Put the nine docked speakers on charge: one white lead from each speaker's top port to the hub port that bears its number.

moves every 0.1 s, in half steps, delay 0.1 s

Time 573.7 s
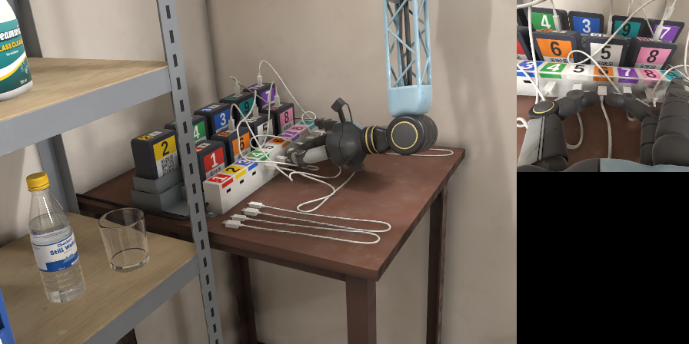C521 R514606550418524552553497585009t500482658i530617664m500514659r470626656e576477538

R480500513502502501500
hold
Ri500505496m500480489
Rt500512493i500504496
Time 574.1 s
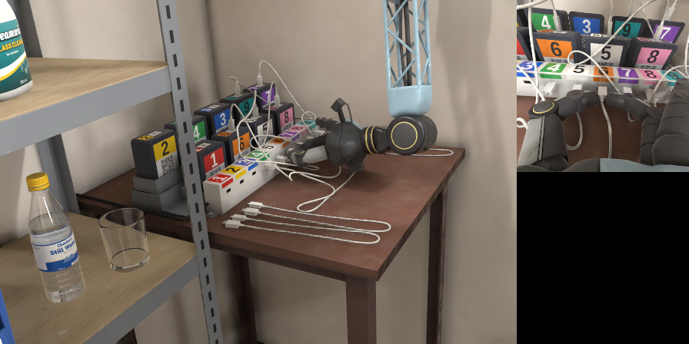C521 R513605550418524552553497585009t500482657i530622660m500514659r470625656e576477538

Ri500504496
hold
R482502513
hold
R479504514
R477504515
R474502516504502502500
R472502520
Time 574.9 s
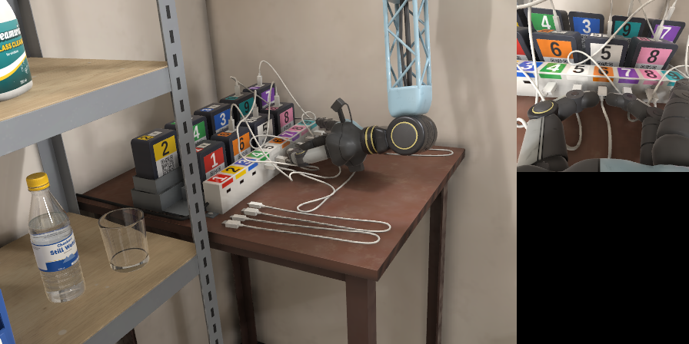C521 R513606550418524552553497585009t500482657i530622660m500514659r470625656e576477538

hold
R474504516
hold
hold
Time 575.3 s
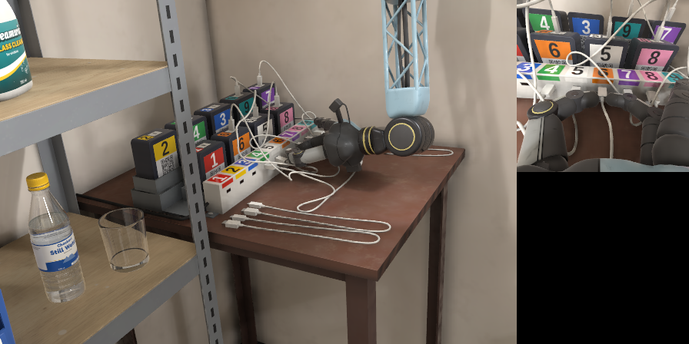C521 R512606551418523552553497585009t500482656i530622660m500515658r470625656e575477538

R480502513
R484502510
R487502507
R494504504
R500504500
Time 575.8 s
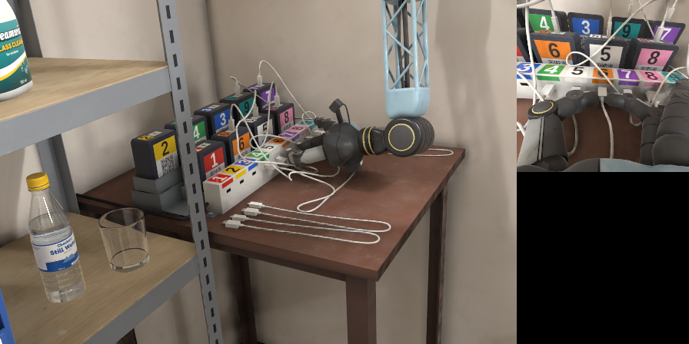C521 R512606551418522552553497585009t500482656i530622660m500515659r470625656e575477538

R501506498
hold
hold
R500502500t500499501i500505496m500502500
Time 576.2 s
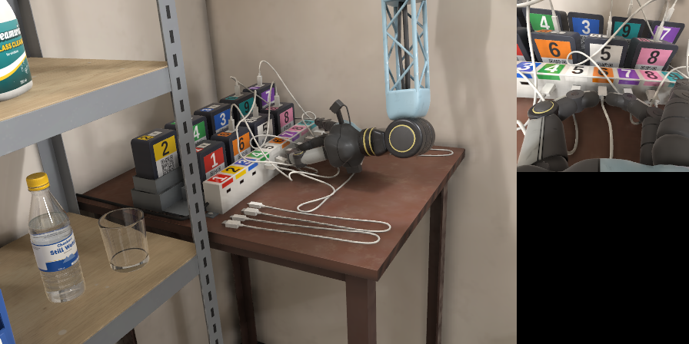C521 R512606551418522553553497584009t500482657i530622660m500514659r470625656e576478538

R503502499t500494501m500507501
R504500497t500491502i500503497m500510501
R504496496t500491502m500511501
R507490495t500492501m500509500
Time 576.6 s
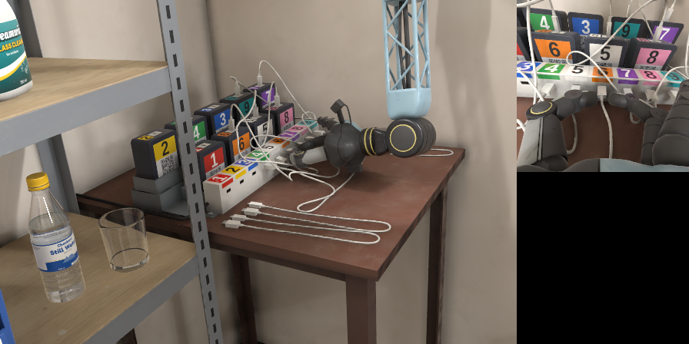C521 R513605550418522553553497584022t500477658i530625656m500522660r470625656e576477538

R507482495t500494500m500502500
R513472493t500497500m500498500
R519462489t500502500m500496500e500466504
R529454483
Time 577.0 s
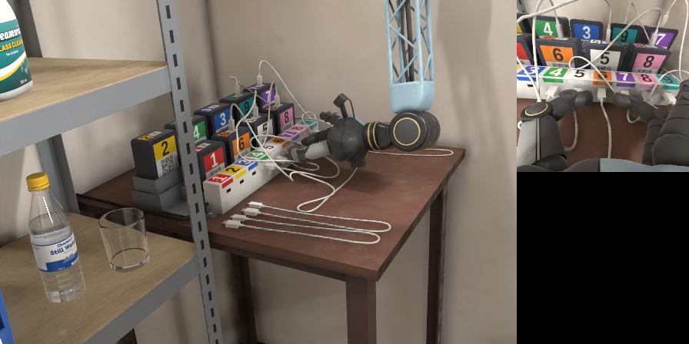C521 R516600549418523553554496584028t500472658i530625656m500524660r470625656e577473539

R536450478t500504500
R536456478
R527466482
R513482491
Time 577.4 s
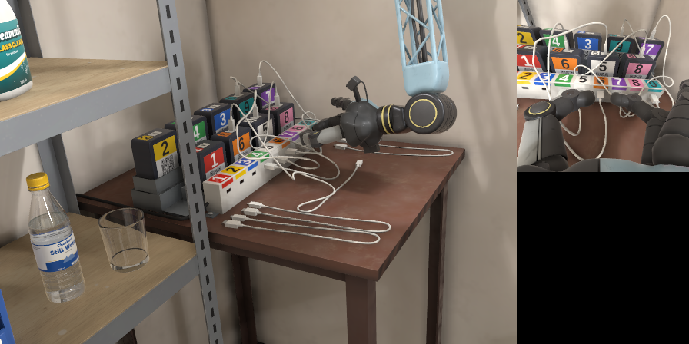C521 R522592545418523553554496584023t500476658i530625656m500522660r470625656e579465540

hold
hold
R500500500
hold
hold
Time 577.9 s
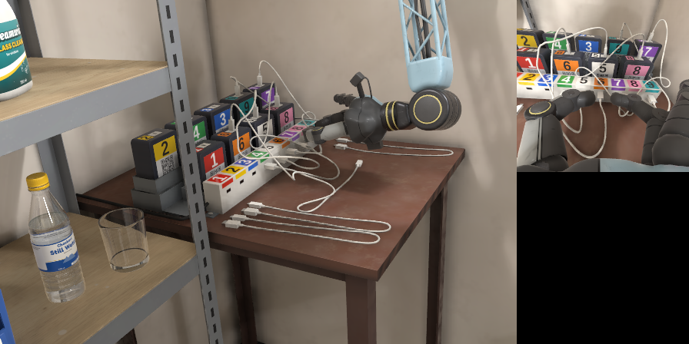C521 R523591544418522553554496584023t500476658i530625656m500522660r470625656e579465540

R511498496490506502500t500502500m500497500
R520496492481510502500t500503500m500496500
R521494490472516502500t500504500
R513494493469518500500t500502498i500498502m500495498r500498502
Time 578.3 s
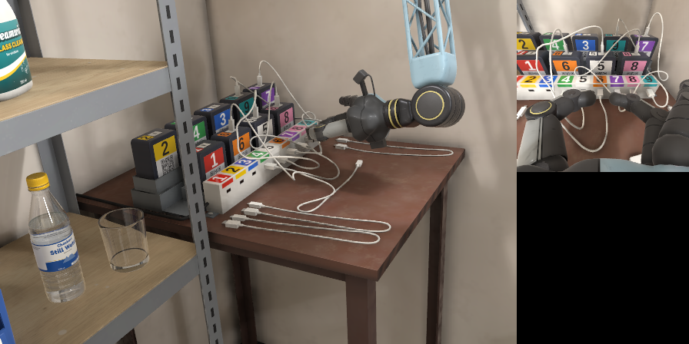C521 R526590543421528555559506581018t500478658i530625656m500519660r470625656e583462542

R510496494466520501500t500500499i500500501m500499500r500499500
R512496495466520501500t500501499m500498499
R514496494464520500500t500505498i500496503m500492497r500497503
R513494493464518500500t500500501i500499500m500500501r500503497
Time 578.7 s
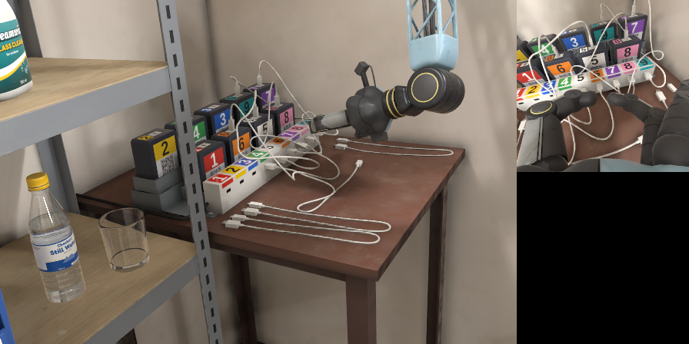C521 R528590542428539558568522570015t500479657i530624657m500517659r470621660e588457543

R512494495464518500500t500500501i500502498m500502502
R513496496466520496500i500503497m500505502e518452500
R514496494468520493500i500503497e508444497
R515496492467518490500i500503497
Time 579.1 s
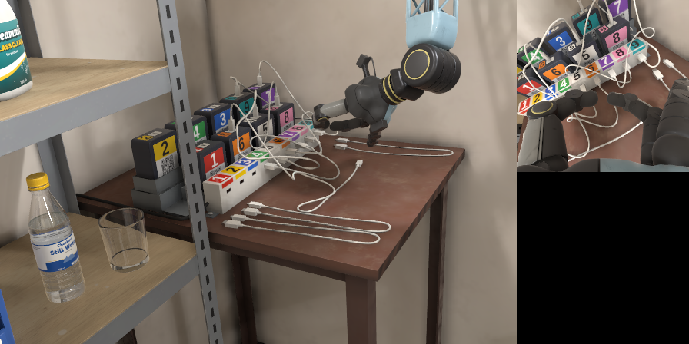C521 R532590541438555556578538550014t500480658i530619662m500517660r470625657e594445544

R515494492467518490500i500503497
R516494495466520488500i500507494
R513496496466520488500
R514498494467518486500
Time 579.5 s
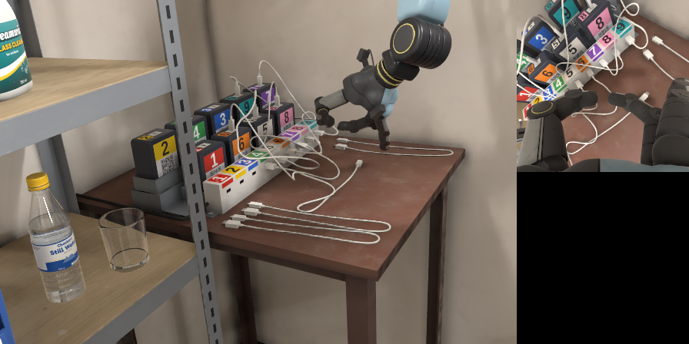C521 R535589539450572549587541529015t500480658i530621660m500518660r470625657e596433543

R516502495473520482500
R519502494479522476500
R515506492481522471500
R514508494482522469500
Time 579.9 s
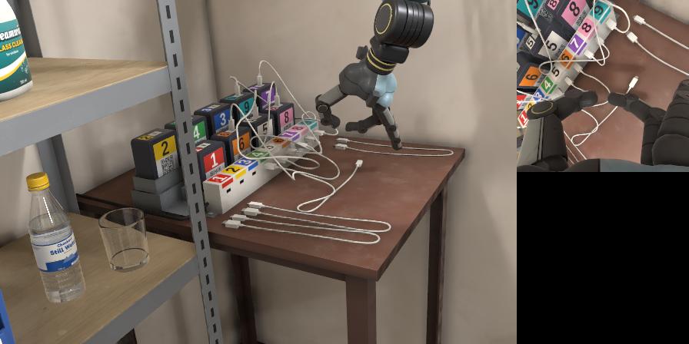C521 R539590538468585542595531509015t500480658i530625657m500518660r470625656e587423538

R514510494484524470500
R513510496487526471500
R509512496494524472500
R506512496499524470500
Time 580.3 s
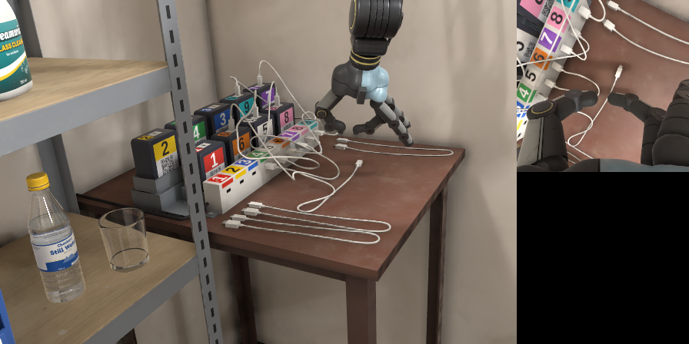C521 R542592537491592537599514490015t500480658i530625657m500518660r470625656e567416528

R506514496501524471500
R505514498503522472500
R507516499503522472500
R505520503504520473500
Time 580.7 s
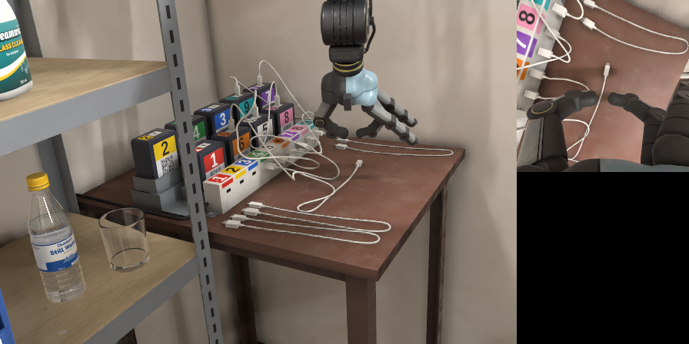C521 R544595536513592537597496475015t500480658i530625657m500518660r470625656e544417514

R501526503503518477500e420540445
R504536506504512484500e457548479
R507544508e481550502
R506532505e491534504
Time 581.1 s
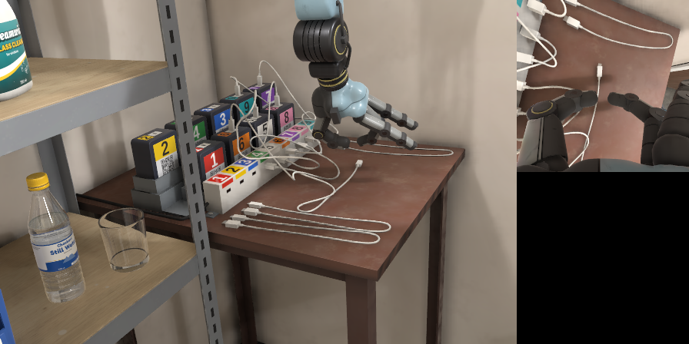C521 R545602537526589537593487466015t500480658i530625657m500518660r470625656e534425508

hold
R498500499
hold
hold
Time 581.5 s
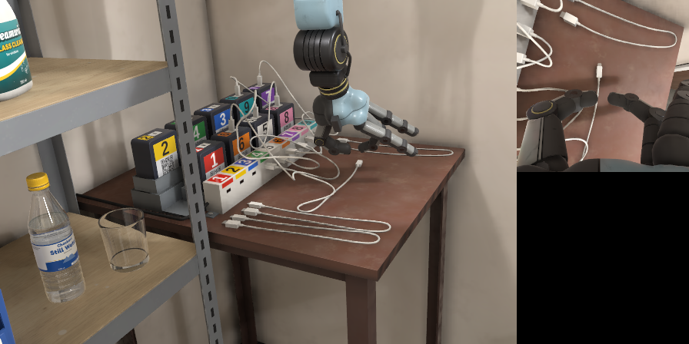C521 R545604537526589537593486466015t500480658i530625657m500518660r470625656e533427508

hold
hold
R503512513
R506524523
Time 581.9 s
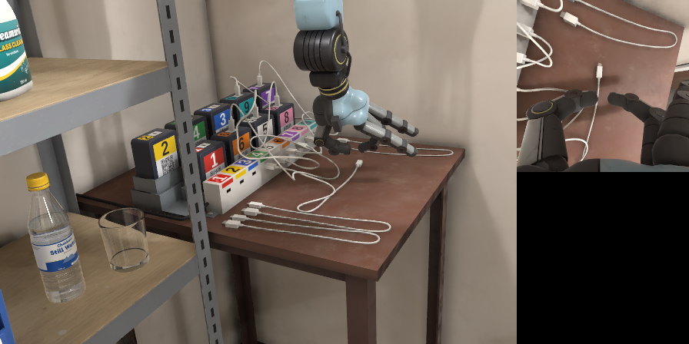C521 R545604537526589537593486466015t500480658i530625657m500518660r470625656e533427508

R510536534
R509538536
R509536527
R505530516
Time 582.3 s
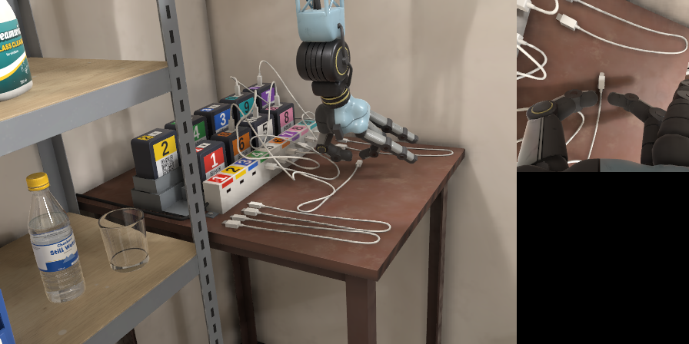C521 R546611544527589537593486466015t500480658i530625657m500518660r470625656e534433511

R504524506
R500516504500500500500
R501508503
hold
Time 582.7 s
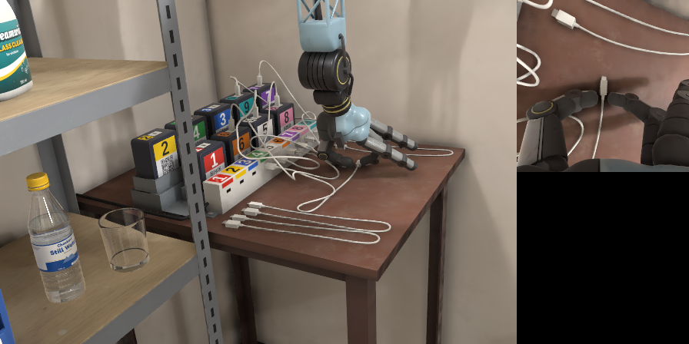C521 R547615545527589537593486466015t500480657i530625657m500518660r470625656e535439512

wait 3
Rt500503501m500497500
Rt500504501m500495500
hold
Rt500504500m500495500
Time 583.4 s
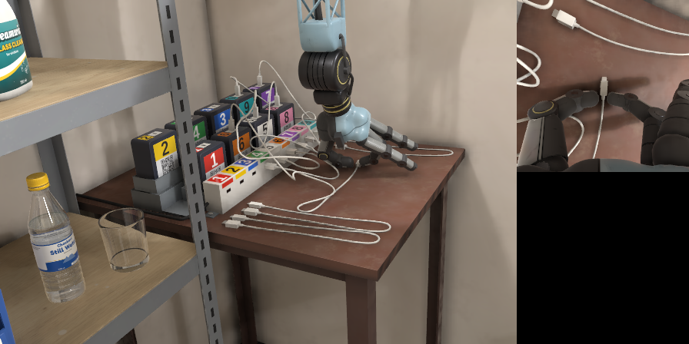C521 R547615545526589537593486466011t500482657i530625657m500516660r470625656e535439512

Rt500503500m500495500
Rt500500501m500499500
R501502498t500504497i500498501m500491495r500497503
Rt500510494i500495504m500483490r500493506
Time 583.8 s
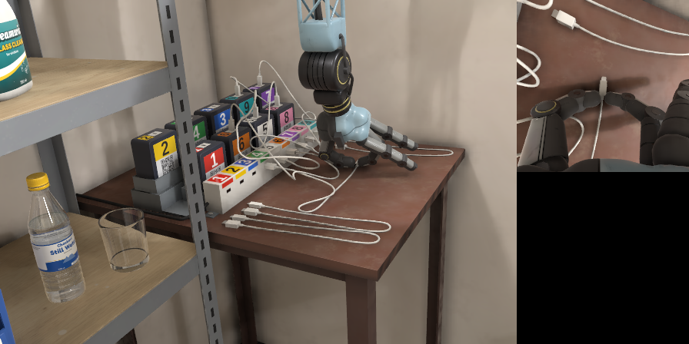C521 R547615545527589537593486466005t500484658i530625657m500513661r470625657e535439512

Rt500514491i500491507m500477485r500493506
Ri500492506r500492506
Ri500495504r500492506
Ri500498502r500492506
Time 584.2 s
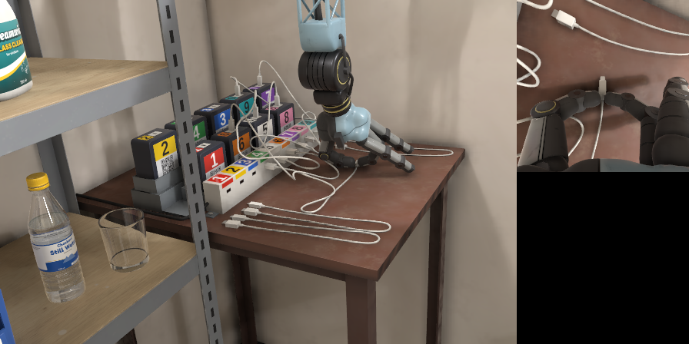C521 R547615545527589537593486466005t500485658i530612668m500512660r470618662e535439512

Rr500492505
Ri500499500r500492505
Ri500499501r500492505
Ri500497502r500492505
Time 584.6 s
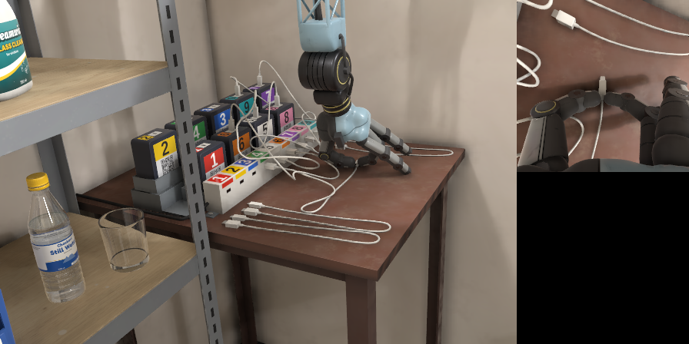C521 R547615545527589537593486466005t500485658i530608670m500512660r470609669e535439512

Ri500495503r500492505
Ri500498501r500492505
Ri500499501r500492505
Ri500506496r500507495
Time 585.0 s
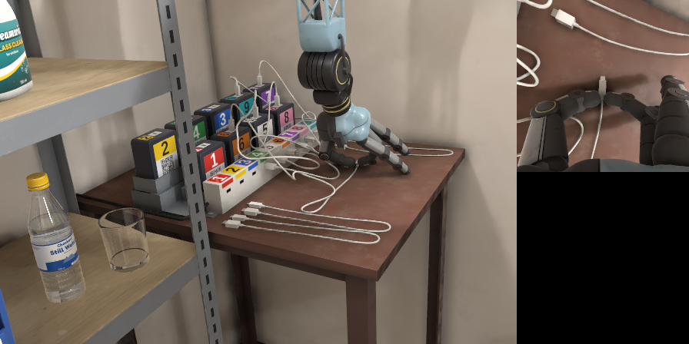C521 R547615545527589536593485466004t500485658i530605672m500512660r470607670e534439512

Ri500511493r500512491
Ri500508494r500512491
Ri500509493r500512491
Ri500509493r500509493
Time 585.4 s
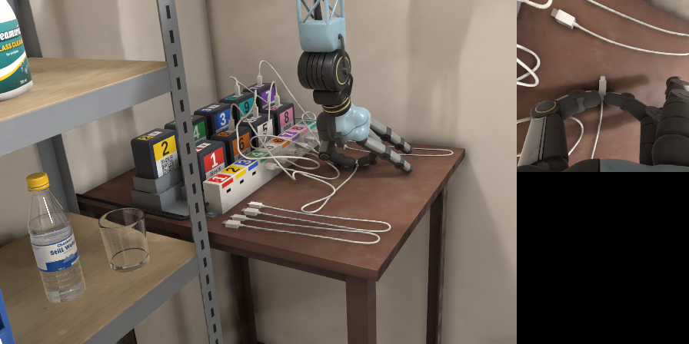C521 R547615545527589537593486466004t500485658i530614666m500512660r470618663e535439512

Ri500510491r500507494
Ri500509492
Rr500501499
hold
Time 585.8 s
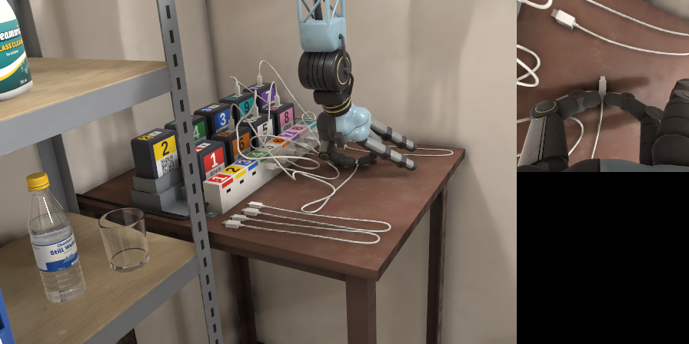C521 R547615545527589537593486466004t500485658i530623659m500512660r470624657e535439512

hold
Rt500497500m500504500r500501499
Rt500494500i500503497m500507500
Rt500493500m500508500
Rt500493500r500501499
